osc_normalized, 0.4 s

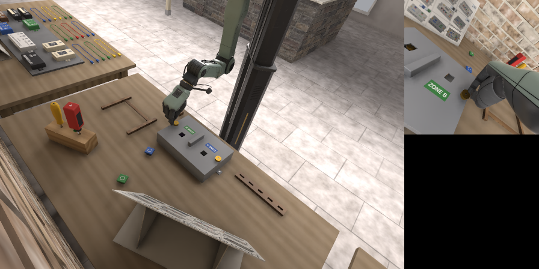R 310 357 82, 5 5 -100, 65 76 7, 0, tips 15 63 140, 23 68 149, 8 54 76, -13 51 67. Base. Camera 319 1163 835, -14 -69 -71, -99 2 17

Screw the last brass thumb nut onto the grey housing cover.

[-0.058, 0.021, 0.004, 0.033, -0.020, 0.000, 0.66, -0.027, -0.254, 0.065, -0.042, 0.243, 0.072, 0.000, -0.005, 0.053, 0.000, -0.016, 0.072, 0.000, 0.000, -0.001]
